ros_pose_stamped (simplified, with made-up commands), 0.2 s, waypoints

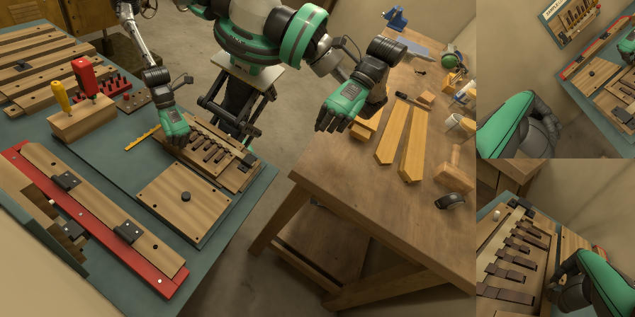R 484 58 873, 1 1 -100, 26 97 1, 3, tips 16 34 124, 17 58 126, 7 45 63, -10 43 56, -22 42 50. L 353 407 1111, 2 -1 -100, -99 14 -2, 0, tips 21 -44 80, 17 -48 124, 6 -43 74, -10 -40 66, -23 -39 60. Base. Camera 907 410 1515, -61 -20 -77, -54 82 21
right_pose: {position: {x: 0.4836, y: 0.0578, z: 0.8735}, orientation: {x: 0.129, y: 0.992, z: 0.006, w: 0.007}}
right_gripper: {position: 0.0028}
right_thumb: {thumb_x: 0.0157, thumb_y: 0.0338, thumb_z: 0.1241}
right_index: {index_x: 0.0167, index_y: 0.0577, index_z: 0.1258}
right_middle: {middle_x: 0.0066, middle_y: 0.0454, middle_z: 0.0627}
right_ring: {ring_x: -0.0103, ring_y: 0.0430, ring_z: 0.0559}
right_little: {little_x: -0.0221, little_y: 0.0420, little_z: 0.0505}
left_pose: {position: {x: 0.3527, y: 0.4072, z: 1.1114}, orientation: {x: -0.655, y: 0.755, z: -0.008, w: 0.004}}
left_gripper: {position: 0.0000}
left_thumb: {thumb_x: 0.0213, thumb_y: -0.0445, thumb_z: 0.0803}
left_index: {index_x: 0.0172, index_y: -0.0476, index_z: 0.1244}
left_middle: {middle_x: 0.0063, middle_y: -0.0433, middle_z: 0.0740}
left_ring: {ring_x: -0.0102, ring_y: -0.0399, ring_z: 0.0664}
left_little: {little_x: -0.0227, little_y: -0.0391, little_z: 0.0600}
base: {forward: 0.0000, left: 0.0000, turn_left: 0.000}

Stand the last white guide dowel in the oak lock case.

right_pose: {position: {x: 0.4841, y: 0.0565, z: 0.8891}, orientation: {x: 0.129, y: 0.992, z: 0.006, w: 0.007}}
right_gripper: {position: 0.0090}
right_thumb: {thumb_x: 0.0157, thumb_y: 0.0288, thumb_z: 0.1241}
right_index: {index_x: 0.0157, index_y: 0.0637, index_z: 0.1258}
right_middle: {middle_x: 0.0066, middle_y: 0.0454, middle_z: 0.0647}
right_ring: {ring_x: -0.0103, ring_y: 0.0420, ring_z: 0.0569}
right_little: {little_x: -0.0221, little_y: 0.0410, little_z: 0.0515}
left_pose: {position: {x: 0.3811, y: 0.3751, z: 1.0840}, orientation: {x: -0.611, y: 0.791, z: -0.019, w: 0.011}}
left_thumb: {thumb_x: 0.0212, thumb_y: -0.0444, thumb_z: 0.0803}
left_index: {index_x: 0.0169, index_y: -0.0471, index_z: 0.1241}
left_middle: {middle_x: 0.0061, middle_y: -0.0429, middle_z: 0.0746}
left_ring: {ring_x: -0.0107, ring_y: -0.0399, ring_z: 0.0672}
left_little: {little_x: -0.0226, little_y: -0.0391, little_z: 0.0599}
base: {forward: 0.0000, left: 0.0001, turn_left: 0.000}
